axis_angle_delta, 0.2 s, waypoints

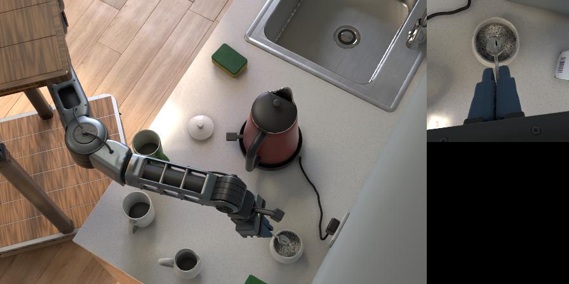R 742 -670 135, 36 -26 -89, -39 -92 12, 6. Camera 562 -1035 1777, 6 36 -93, 97 -25 -3

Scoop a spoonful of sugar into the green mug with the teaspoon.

position: 0.8 0.1 -0.2; rotation: -0.03 1.00 -0.07 10.8; gripper: 0.0
